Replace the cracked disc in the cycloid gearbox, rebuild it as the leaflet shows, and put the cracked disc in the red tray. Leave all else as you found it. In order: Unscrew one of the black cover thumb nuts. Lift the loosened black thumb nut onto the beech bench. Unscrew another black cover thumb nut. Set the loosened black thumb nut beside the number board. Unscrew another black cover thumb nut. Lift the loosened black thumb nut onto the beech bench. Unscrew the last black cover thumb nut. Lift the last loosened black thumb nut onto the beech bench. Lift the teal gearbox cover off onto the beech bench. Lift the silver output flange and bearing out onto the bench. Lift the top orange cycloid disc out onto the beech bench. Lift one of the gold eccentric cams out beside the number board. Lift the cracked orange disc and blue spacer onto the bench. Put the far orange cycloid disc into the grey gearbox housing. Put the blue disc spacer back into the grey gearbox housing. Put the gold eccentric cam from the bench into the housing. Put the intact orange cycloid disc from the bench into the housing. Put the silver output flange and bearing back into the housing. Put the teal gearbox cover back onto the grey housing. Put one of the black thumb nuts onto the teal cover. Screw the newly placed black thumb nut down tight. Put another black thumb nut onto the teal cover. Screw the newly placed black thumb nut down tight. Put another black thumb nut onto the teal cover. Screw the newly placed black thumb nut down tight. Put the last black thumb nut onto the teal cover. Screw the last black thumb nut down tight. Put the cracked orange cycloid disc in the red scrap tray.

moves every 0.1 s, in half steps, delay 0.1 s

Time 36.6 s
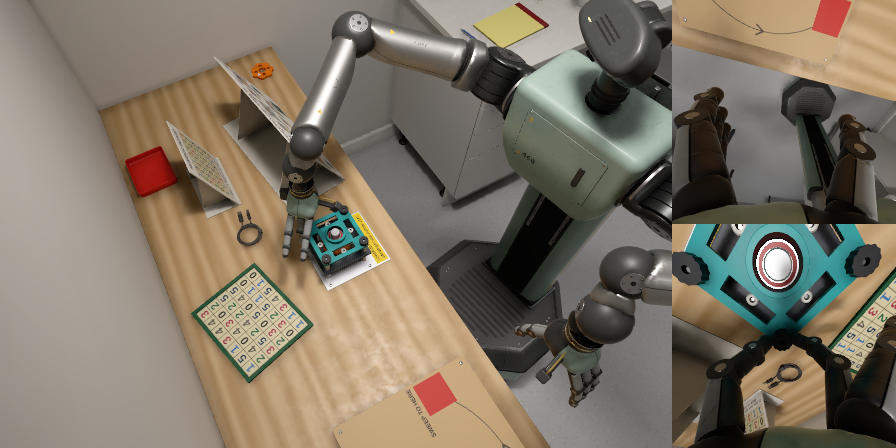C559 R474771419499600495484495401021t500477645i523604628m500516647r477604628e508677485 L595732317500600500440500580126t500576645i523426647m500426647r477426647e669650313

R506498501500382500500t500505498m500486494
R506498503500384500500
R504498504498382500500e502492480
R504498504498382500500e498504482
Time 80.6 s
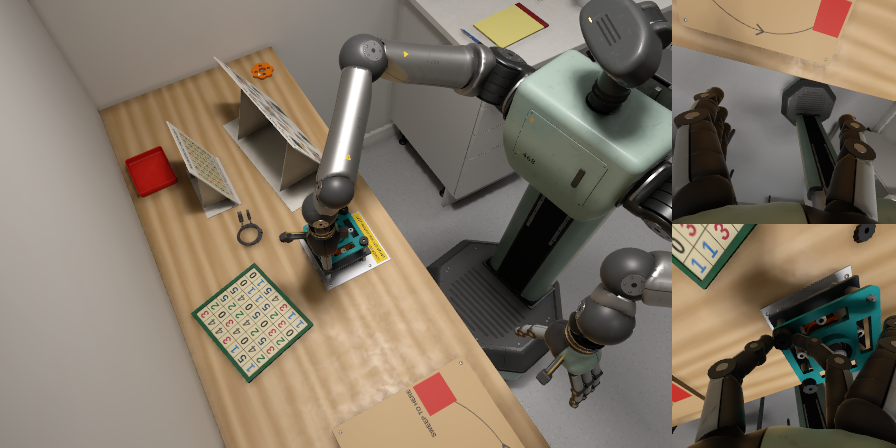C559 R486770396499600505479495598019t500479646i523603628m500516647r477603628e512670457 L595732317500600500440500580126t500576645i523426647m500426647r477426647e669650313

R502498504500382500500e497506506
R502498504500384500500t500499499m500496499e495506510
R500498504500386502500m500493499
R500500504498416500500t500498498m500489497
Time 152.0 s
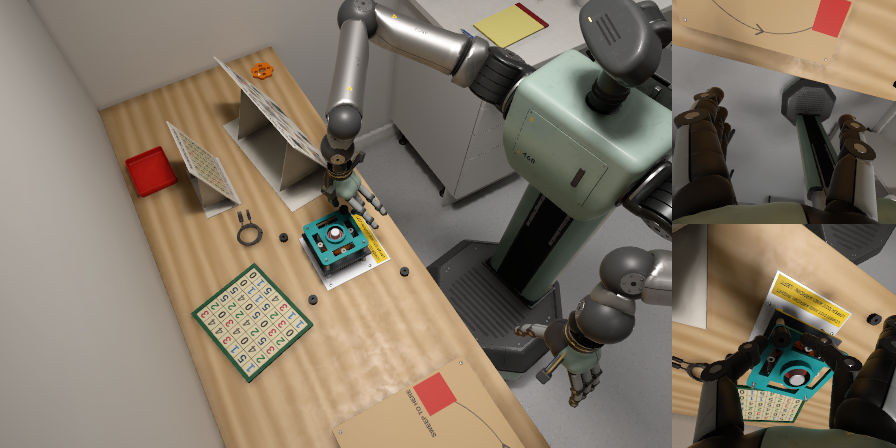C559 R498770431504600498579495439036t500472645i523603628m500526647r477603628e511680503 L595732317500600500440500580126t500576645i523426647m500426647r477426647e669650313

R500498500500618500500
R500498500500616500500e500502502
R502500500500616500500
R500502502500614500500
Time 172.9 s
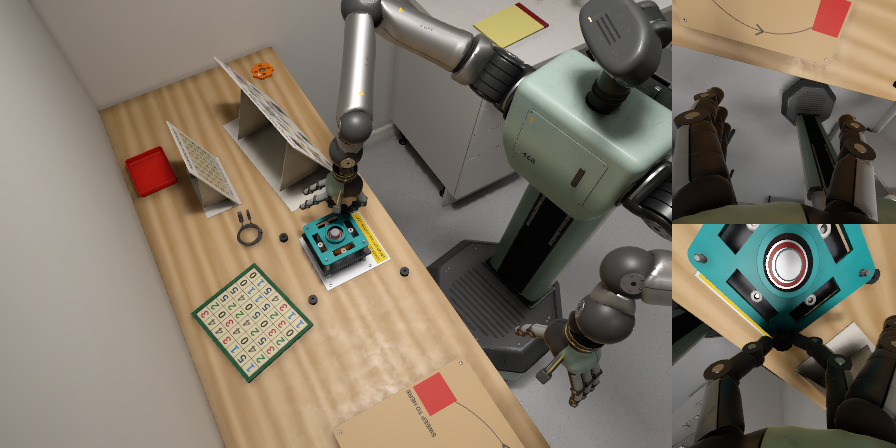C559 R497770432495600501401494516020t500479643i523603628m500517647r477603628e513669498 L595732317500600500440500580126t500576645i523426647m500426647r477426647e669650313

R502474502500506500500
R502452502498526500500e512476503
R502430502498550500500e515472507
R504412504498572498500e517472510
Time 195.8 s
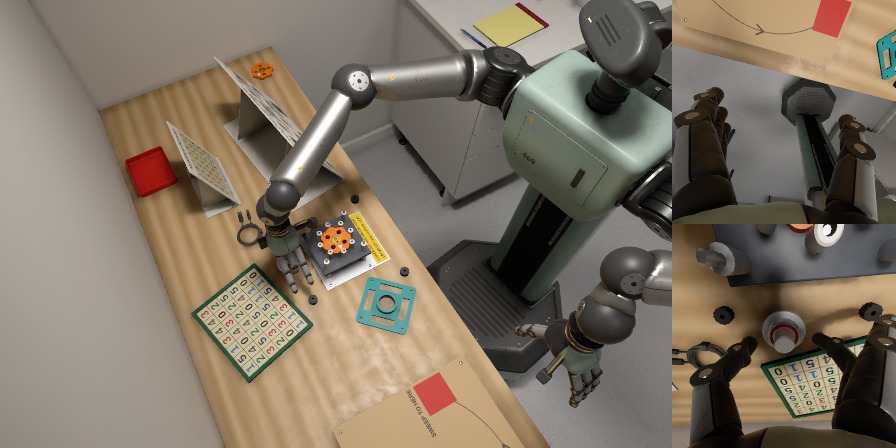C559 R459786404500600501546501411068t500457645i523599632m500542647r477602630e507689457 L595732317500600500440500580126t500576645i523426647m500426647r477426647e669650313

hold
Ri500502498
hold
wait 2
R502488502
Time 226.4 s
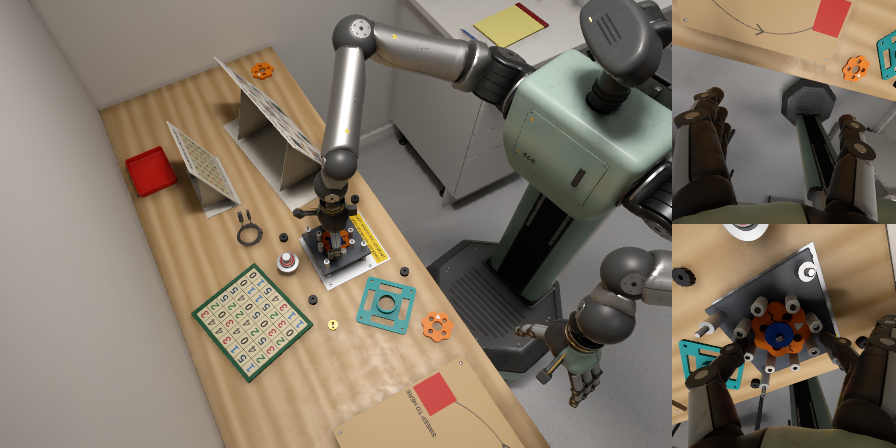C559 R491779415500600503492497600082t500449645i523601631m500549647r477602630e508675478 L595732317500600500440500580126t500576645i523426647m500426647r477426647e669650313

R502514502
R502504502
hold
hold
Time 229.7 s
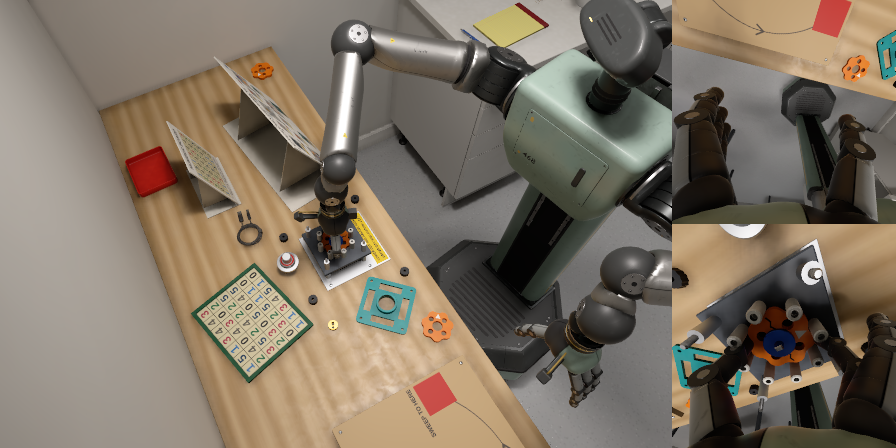C559 R491782415499600502492498600070t500454645i523593636m500542647r477599632e507678478 L595732317500600500440500580126t500576645i523426647m500426647r477426647e669650313

hold
hold
hold
R502490500i500503498
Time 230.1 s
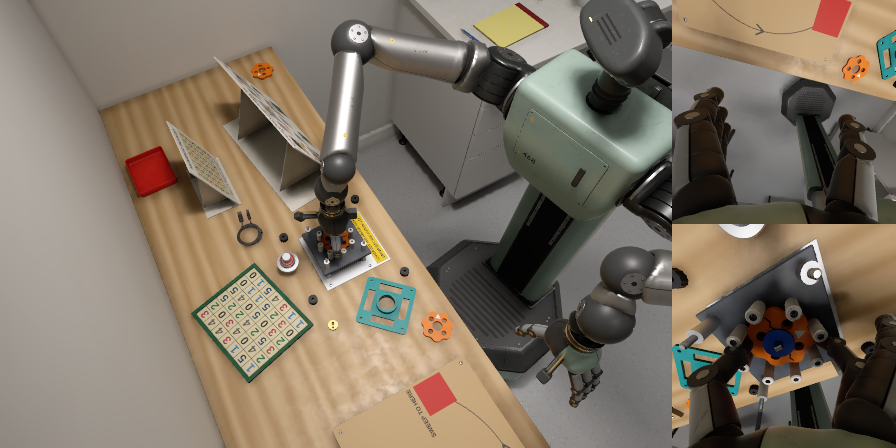C559 R491782415499600502492497600070t500454645i523598632m500542647r477600631e507678478 L595732317500600500440500580126t500576645i523426647m500426647r477426647e669650313

R502476500
R502466500i500503498
R502464500i500503498m500488499
R502468502t500507500i500503498
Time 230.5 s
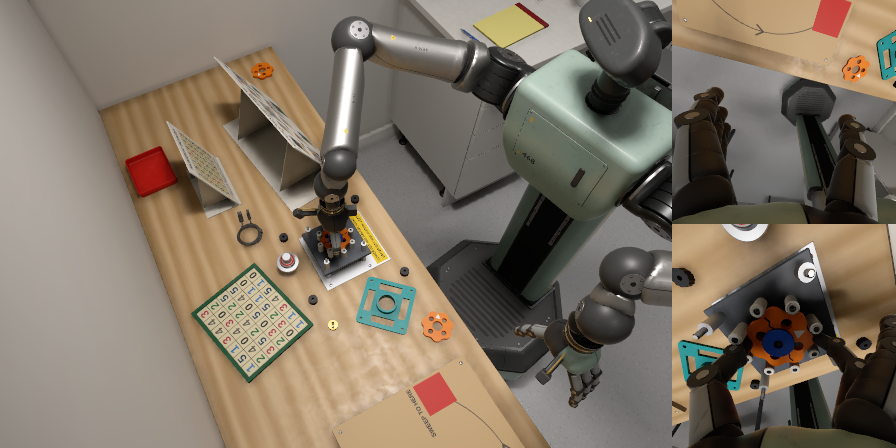C559 R491777415499600503492497600071t500453645i523601630m500541647r477600631e507676479 L595732317500600500440500580126t500576645i523426647m500426647r477426647e669650313

R502472502
R502482502
hold
hold
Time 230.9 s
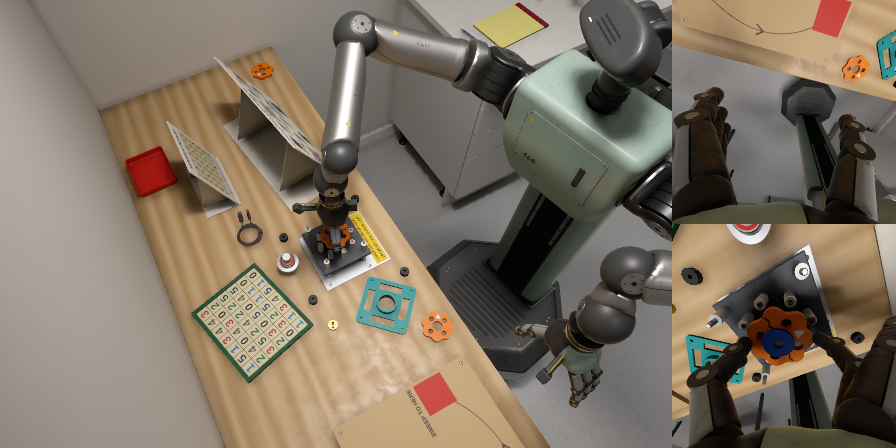C559 R491773415500600503492497600071t500453645i523604628m500541647r477600631e508674480 L595732317500600500440500580126t500576645i523426647m500426647r477426647e669650313

hold
R502482496500510500500
R505466488500524500500
R509460467500538502500
R515464443500550500500
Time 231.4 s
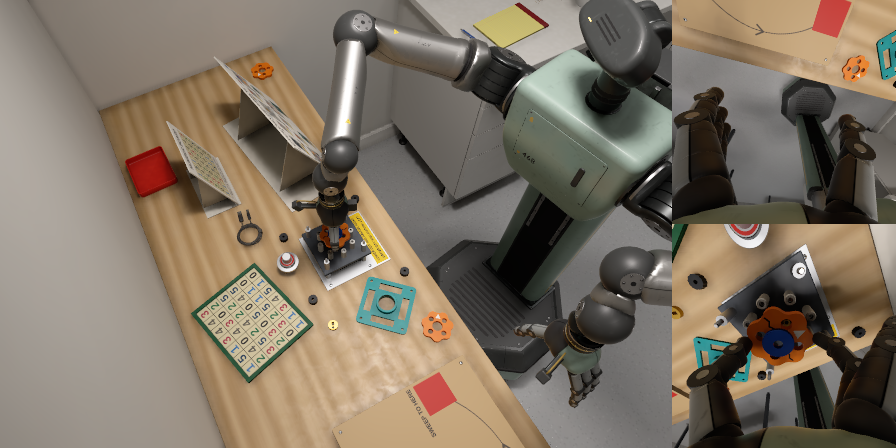C559 R491769414500600503500497600071t500453645i523604628m500541647r477600631e509673479 L595732317500600500440500580126t500576645i523426647m500426647r477426647e669650313

R520478419500560500500e505492424
R523494404500568500500e513490405
R526508396500572500500e516500397
R524518398498572500500
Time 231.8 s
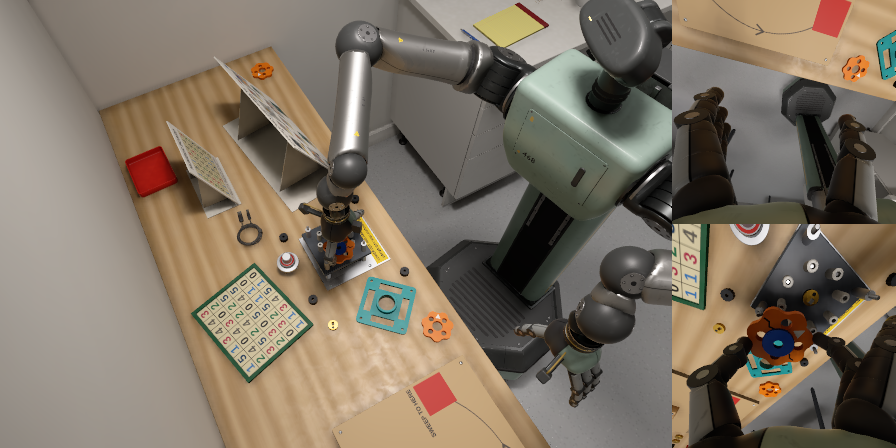C559 R495765397500600503542497591071t500453645i523604628m500541647r477600631e510670464 L595732317500600500440500580126t500576645i523426647m500426647r477426647e669650313

R523526404498572502500
R523534406500572500500e523536402
R523538408500570500500e531536401
R521542406498572502500e535546403
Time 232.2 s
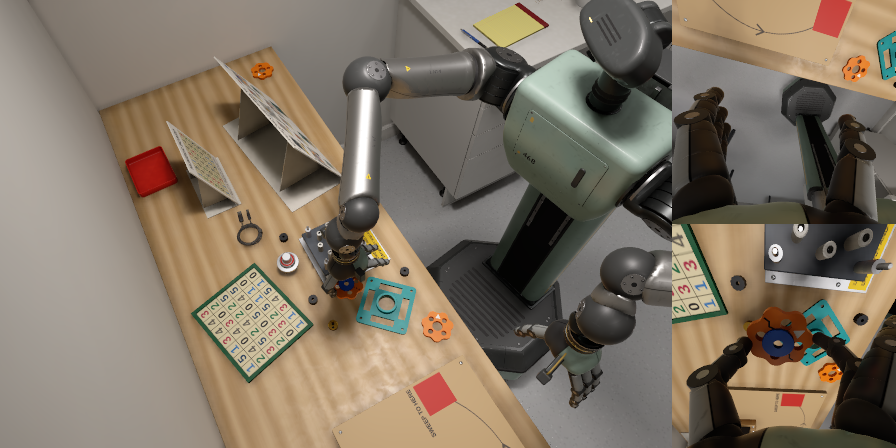C559 R500770375501600502583498556071t500453645i523604628m500541647r477600631e514676443 L595732317500600500440500580126t500576645i523426647m500426647r477426647e669650313

R521548408498572500500e539560405
R520554415500570500500
R517560427500568500500
R513564443500562500500
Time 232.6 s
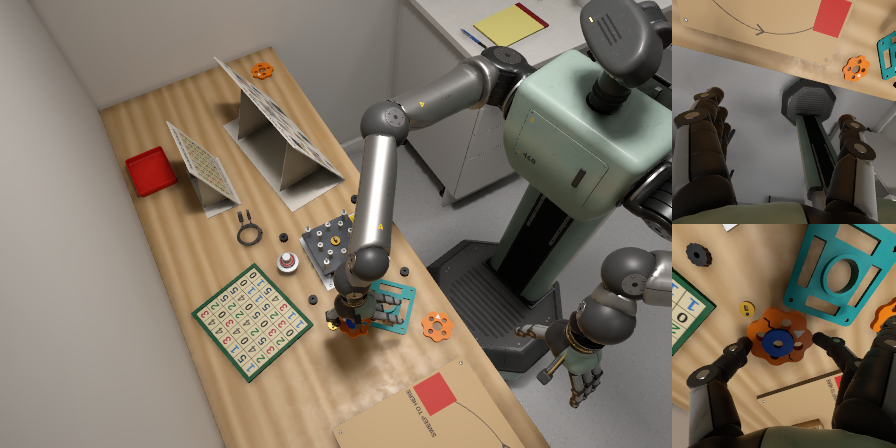C559 R504781355502600501600498505071t500453645i523604628m500541647r477600631e523688423 L595732317500600500440500580126t500576645i523426647m500426647r477426647e669649313

R507554467498544502500
R503544486498526502500
R500532500498512500500
R502526504
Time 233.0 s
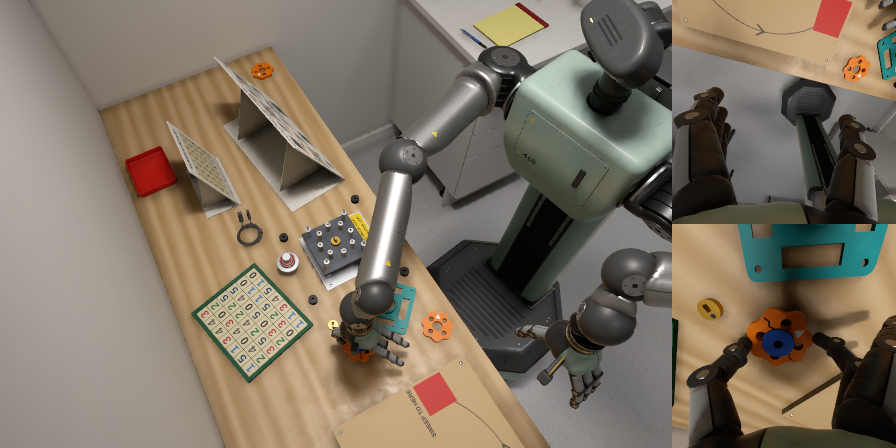C559 R506793345502600500596498471071t500453645i523604628m500541647r477600631e531700412 L595732317500600500440500580126t500576645i523426647m500426647r477426647e669649313

R502514504
R502504504
Ri500501499
hold
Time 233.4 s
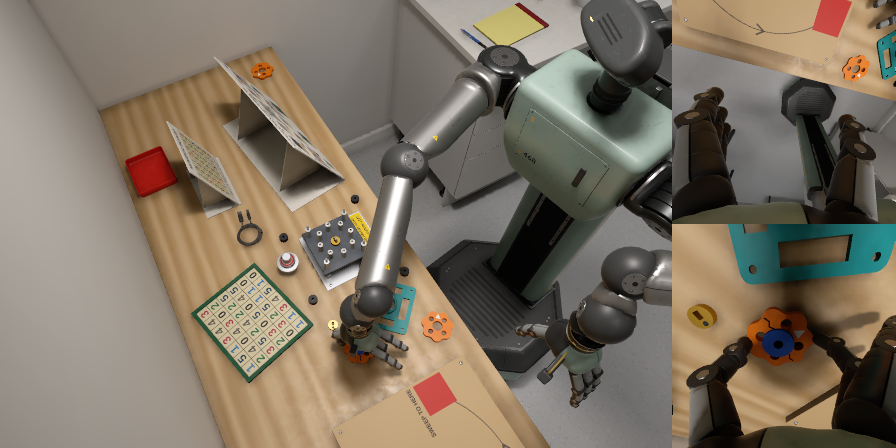C559 R506796346502600500595498469071t500453645i523604628m500541647r477600631e531702412 L595732317500600500440500580126t500576645i523426647m500426647r477426647e669649313

Rt500505500m500491499
Rt500502500m500497500
Rt500499500i500499500m500501500
hold
Rt500498500
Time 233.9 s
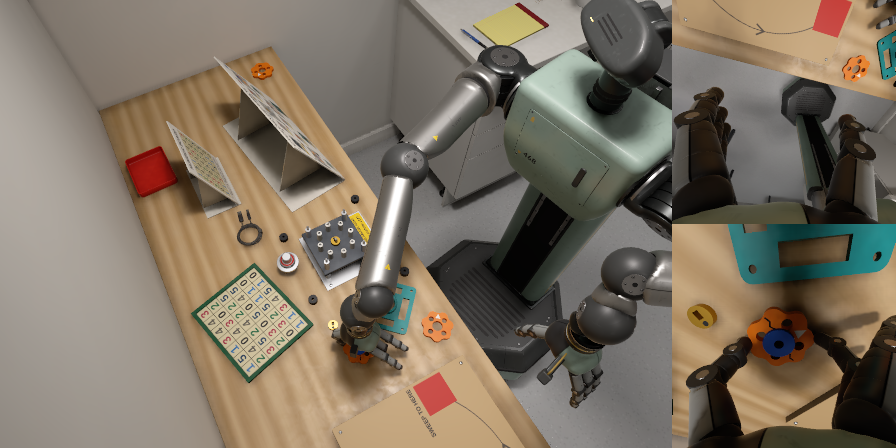C559 R506796346501600500595499469073t500453645i523603629m500543647r477600631e531702412 L595732317500600500440500580126t500576645i523426647m500426647r477426647e669649313

Rm500501500
Rt500496500m500502500
Rt500493500m500507500r500501499
Rt500492500i500504496r500502499
Rt500492500m500504500
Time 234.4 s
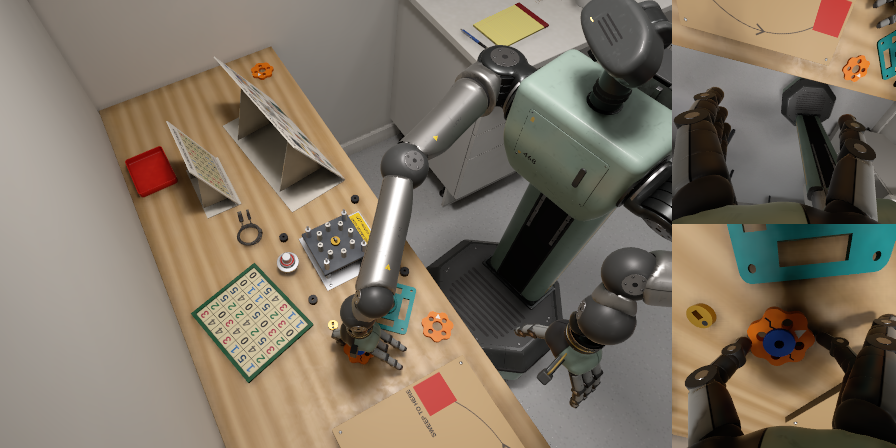C559 R506796345502600500595499470079t500451645i523599632m500547647r477600631e531702412 L595732317500600500440500580126t500576645i523426647m500426647r477426647e669649313

Rt500493500i500503498r500501499
hold
R499500506i500504496r500502498
R499486506i500502498
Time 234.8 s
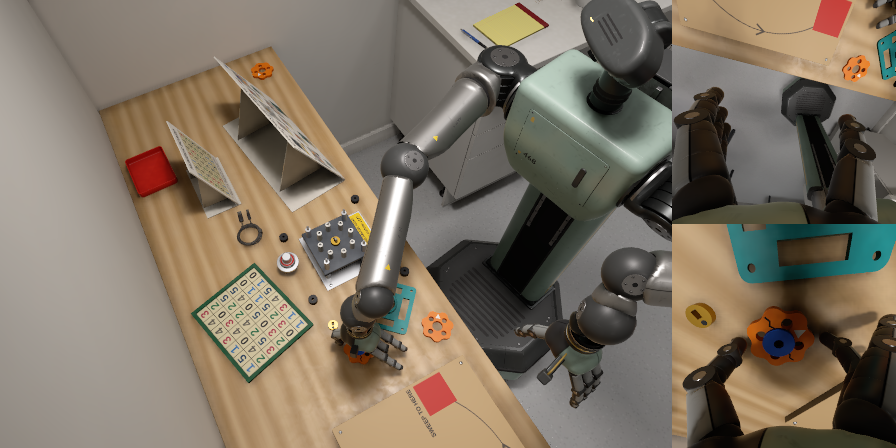C559 R506796345502600500595499470086t500445645i523601631m500550647r477600632e531702412 L595732317500600500440500580126t500576645i523426647m500426647r477426647e669649313

R501466506500500500500r500504496
R502444504t500502500
R502430504t500505500e500456502
R504422504r500502498e504446502
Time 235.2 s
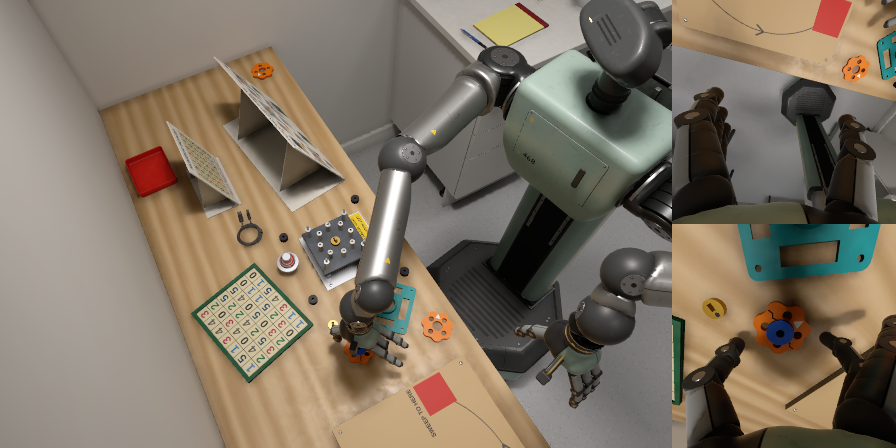C559 R506788345501600500595499470088t500444645i523602629m500550647r477600631e530698413 L595732317500600500440500580126t500576645i523426647m500426647r477426647e669649313

R501418506t500504500e508442503
R501434506e512450499
R502456504
R502476504
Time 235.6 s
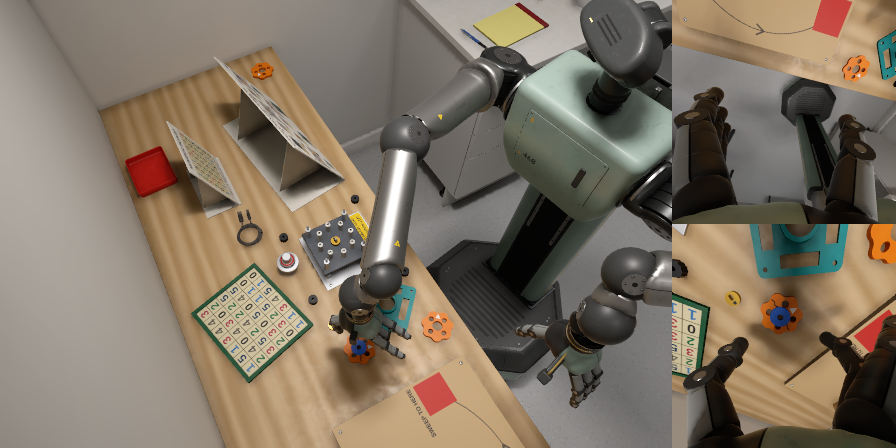C559 R506773346501600500595499470084t500448645i523602629m500550647r477599632e531685415 L595732317500600500440500580126t500576645i523426647m500426647r477426647e669650313

hold
R502498504
hold
hold
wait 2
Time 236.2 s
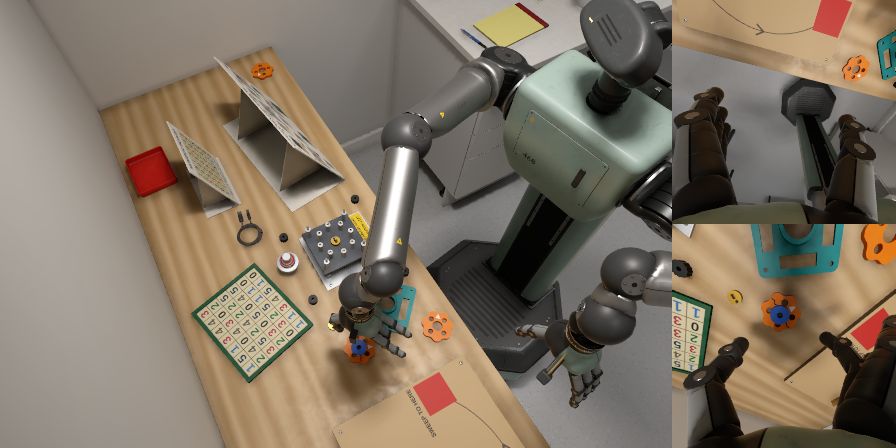C559 R506771346502600500595498470084t500448645i523602629m500550647r477599632e531684415 L595732317500600500440500580126t500576645i523426647m500426647r477426647e669649313

R501498506
hold
hold
hold
R502494504 L502494504
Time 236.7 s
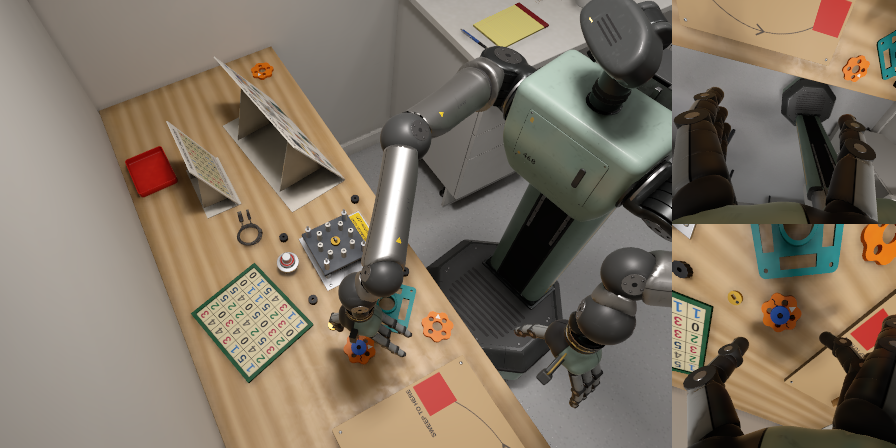C559 R506771346502600500595498469084t500448645i523602629m500550647r477599632e531683415 L595732317500600500440500580126t500576645i523426647m500426647r477426647e669649313

R502484504e505490492 L502484504e494484501
R502468504e505474492 L500468502e494466499
R502454504e505460492 L500454504e494456499
R502446504e507456495 L502444504e496454502
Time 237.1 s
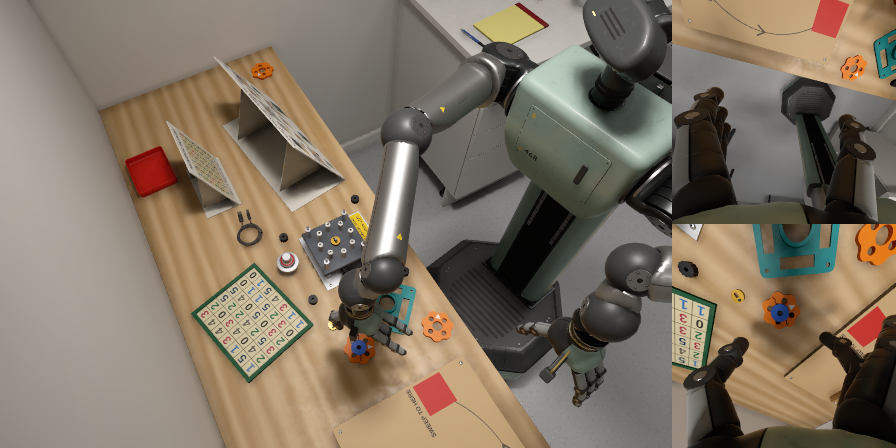C559 R506766346502600500595498470084t500448645i523602629m500550647r477599632e531680415 L595727317500600500440500580126t500576645i523426647m500426647r477426647e669646313

R502448504e507458495 L502446504e496454502
R502454504e505462492 L500454502e494456501
R502456504e505464492 L500458502e492458499
R500458504e505464494 L500458504e494460497
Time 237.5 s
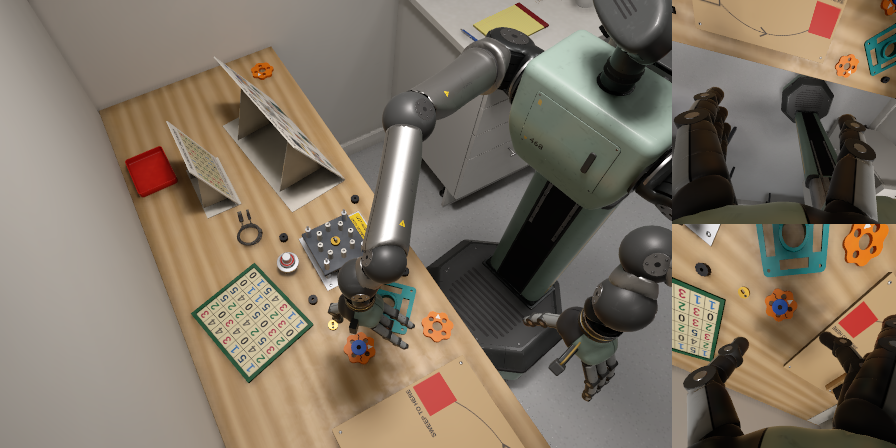C559 R506755346502600500595499470084t500448645i523602629m500550647r477599632e531670415 L595716317500600500440500580126t500576645i523426647m500426647r477426647e669636314

R502458504e505462494 L502456504e494458499
R501460506e505464494 L502460504e494458499
R501470506e503472494 L502470504e492464495
R502486504e503486492 Le492480495
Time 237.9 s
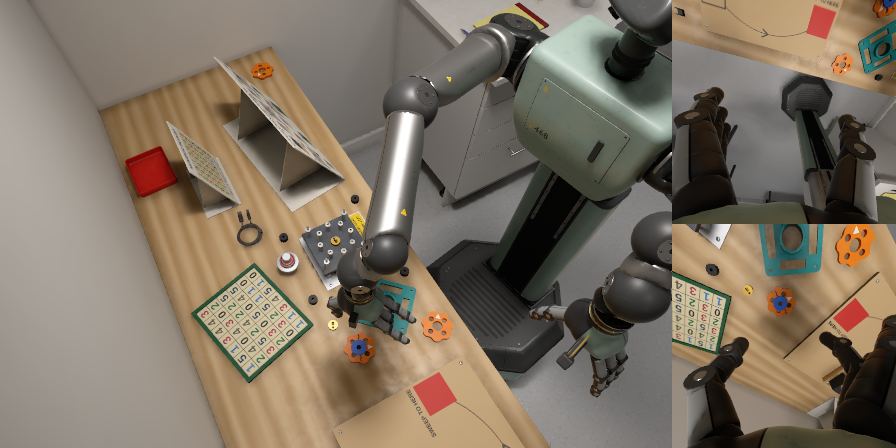C559 R506747346502600500595499470084t500448645i523602629m500550647r477599632e531661415 L595708317500600500440500580126t500576645i523426647m500426647r477426647e669627313

L500496502
hold
hold
hold
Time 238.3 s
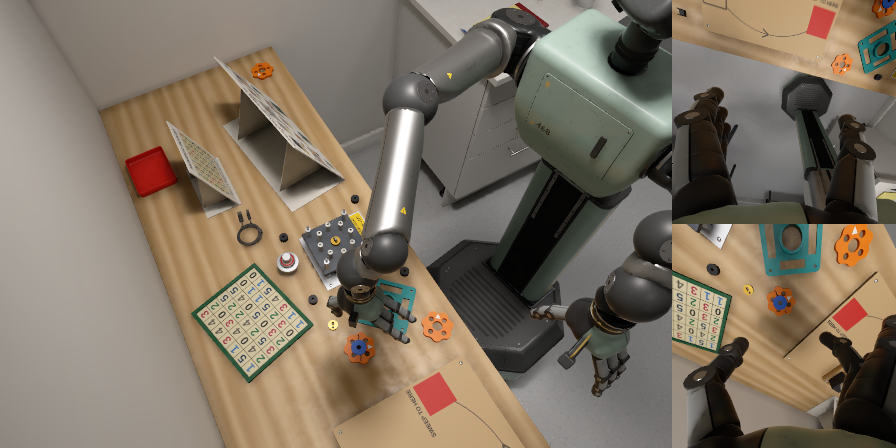C559 R506746346502600500595498470084t500448645i523602629m500550647r477599632e531658415 L595707317500600500440500580126t500576645i523426647m500426647r477426647e669624313

R501496506
B502494495
B506483485
B510470473
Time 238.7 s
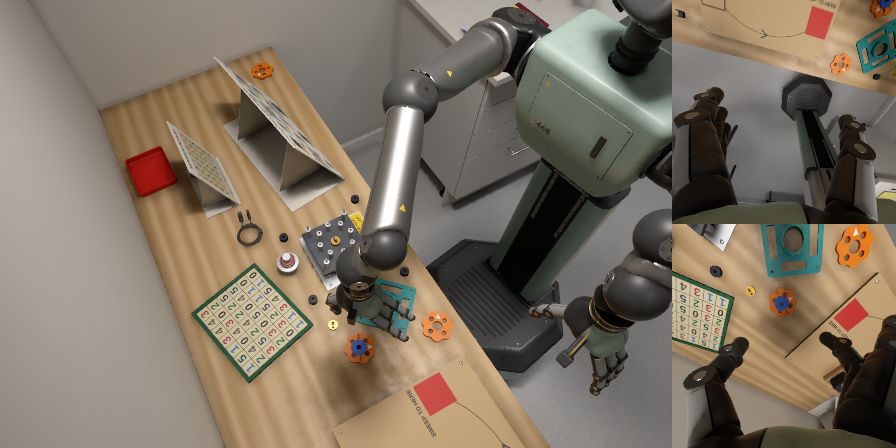C559 R504746348501600500595499468084t500448645i523602629m500550647r477599632e530658416 L593707318500600501441499581126t500576645i523426647m500426647r477426647e668624313

B514459463
B517449454
B518444450
B518440447
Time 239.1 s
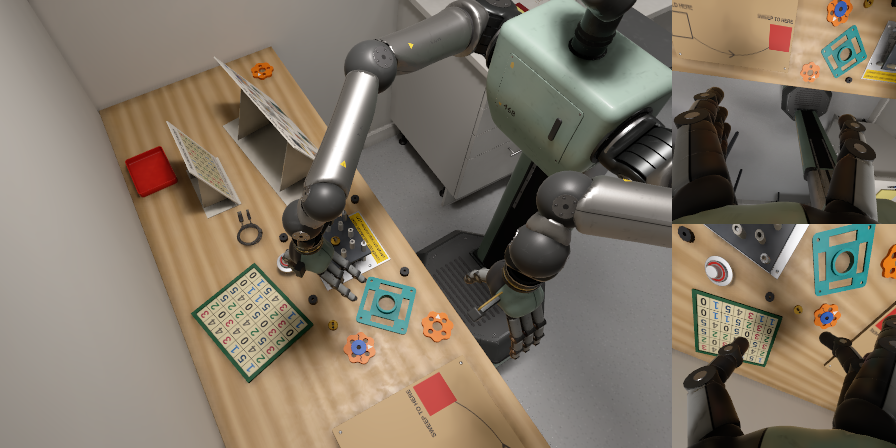C559 R477747377502600500590498457084t500448645i523602629m500550647r477599632e514658438 L561707337500600500451500587126t500576645i523426647m500426647r477426647e639624321

B518441448
B517444449
B515452456
B513460463
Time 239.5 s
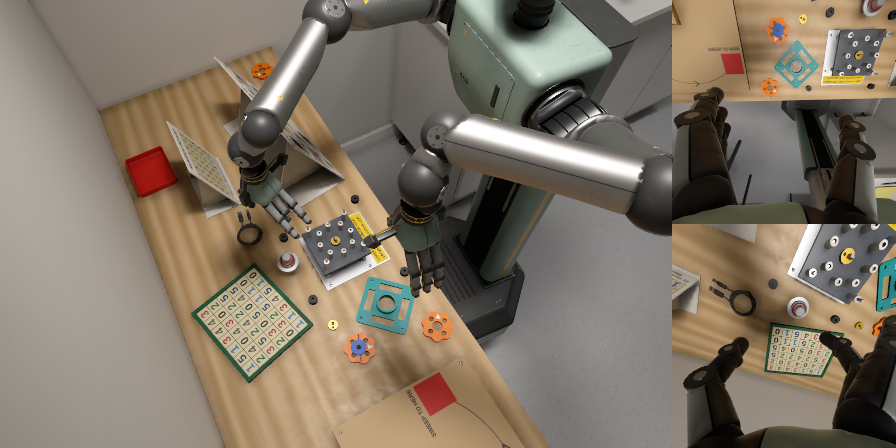C559 R449746419502600499583498444084t500448645i523602629m500550647r477599632e494658474 L526707366500600500465500594126t500576645i523426647m500426647r477426647e601624338

B510471474
B505484485
hold
hold
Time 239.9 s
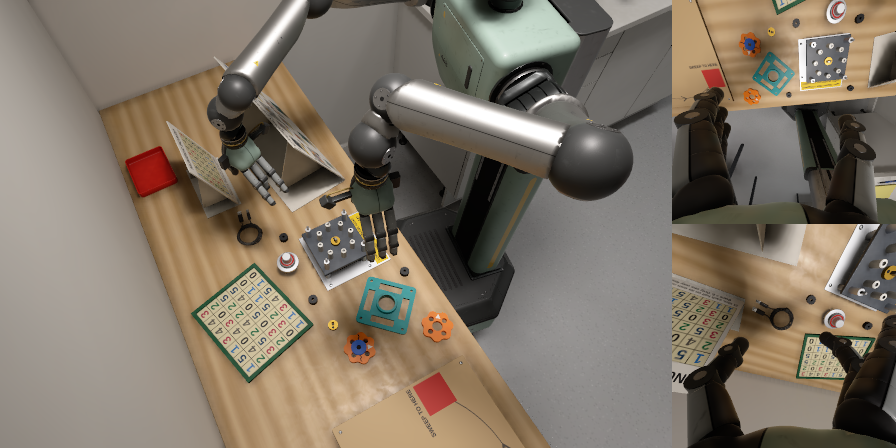C559 R438746439502600499579498439084t500448645i523602629m500550647r477599632e486658494 L512707381501600499471501596126t500576645i523426647m500426647r477426647e582624350

hold
hold
hold
hold
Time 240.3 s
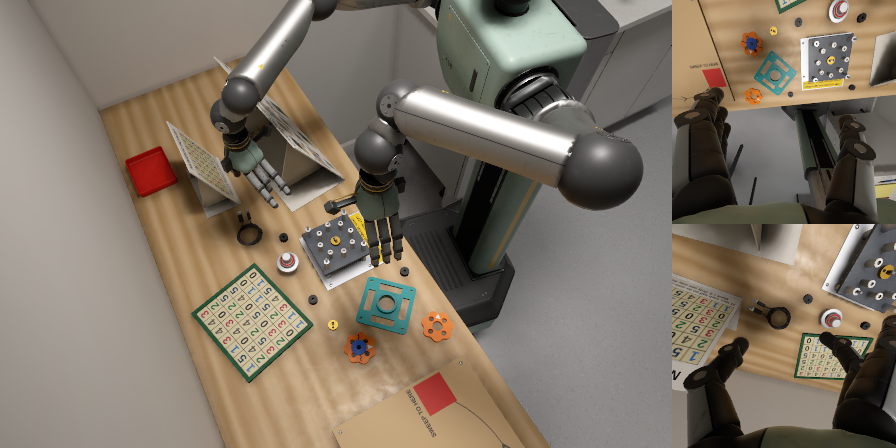C559 R440746437501600500579499439084t500448645i523602629m500550647r477599632e487658494 L514707379500600500471500596126t500576645i523426647m500426647r477426647e582624350

hold
hold
hold
hold
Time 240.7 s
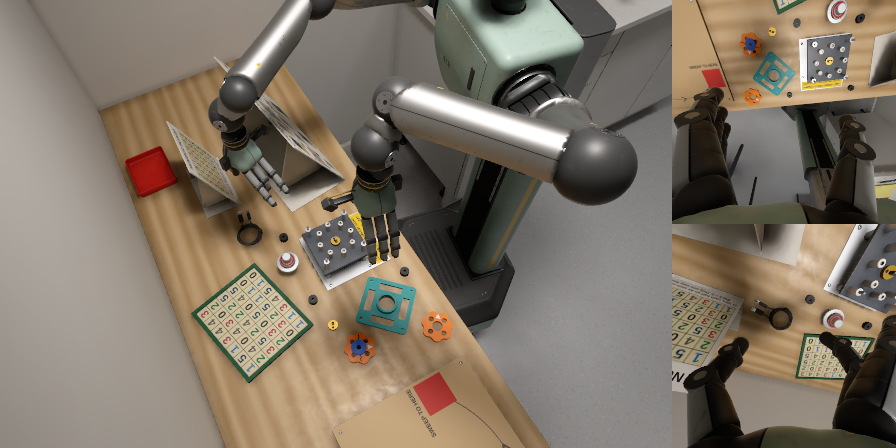C559 R439746438502600499579498439084t500448645i523602629m500550647r477599632e486658494 L513707380500600500471500596126t500576645i523426647m500426647r477426647e581624350

R502486506t500499500
R499472513t500505501i500499501m500492500r500502498
R499450529t500501500i500501500m500499500r500503497e503460518
R500434548500498500500t500505500i500499501m500493500e500444541
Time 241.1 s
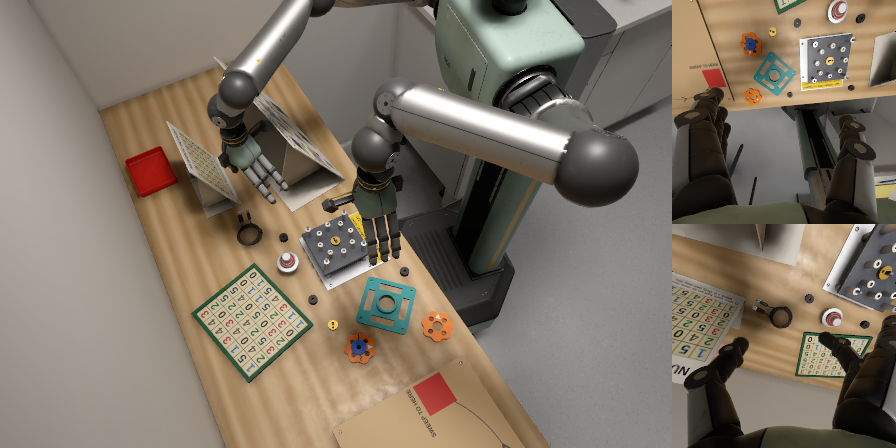C559 R439742438502600499579498439080t500449645i523602629m500547647r477599633e487657495 L513707379500600500471500596126t500576645i523426647m500426647r477426647e581624350

R498428571t500499500i500500499m500503500e496442563
R498438587500498500500e499442575
R497448598i500503498e501448581
R494456605i500502498e502460584
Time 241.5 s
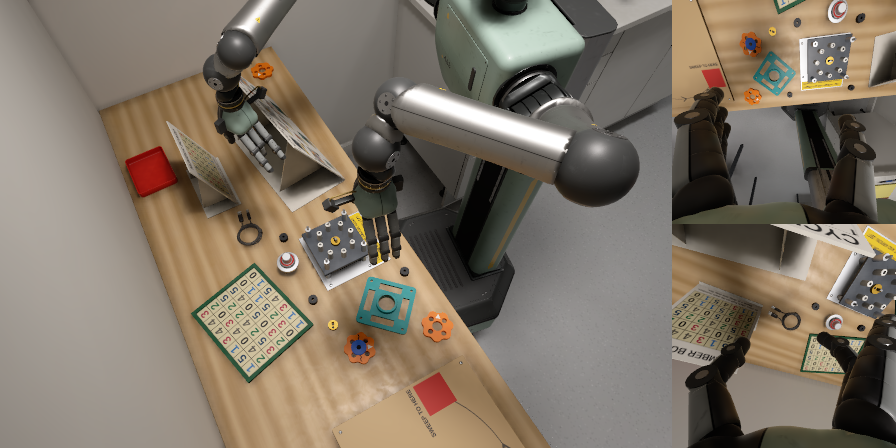C559 R438729454501600500580499440080t500450645i523599632m500547647r477599633e486643509 L513707380500600500471500596126t500576645i523426647m500426647r477426647e581624350

R494464605499498498500i500504497
R494470605
R494474609500498500500i500501499
R494480609
